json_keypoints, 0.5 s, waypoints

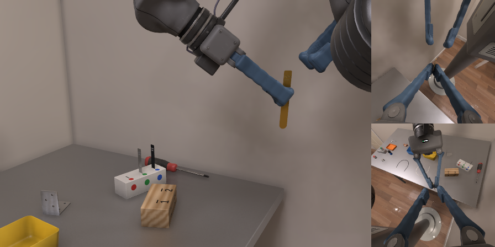R 247 276 365, -12 68 -72, 99 17 -1, 24. L 239 326 306, 14 -78 -60, -98 -18 0, 0. Camera -380 412 431, 95 12 -28, 12 -99 0
{"right": {"points": [262.0, 193.7, 451.4, 225.6, 271.8, 365.1, 268.6, 279.3, 364.7]}, "left": {"points": [222.6, 419.7, 378.6, 229.6, 323.7, 306.2, 249.3, 327.3, 306.1]}}

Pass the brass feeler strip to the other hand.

{"right": {"points": [261.0, 203.3, 445.2, 224.5, 282.2, 359.7, 267.5, 289.6, 359.3]}, "left": {"points": [223.0, 419.2, 378.6, 229.9, 323.2, 306.3, 249.6, 326.7, 306.3]}}
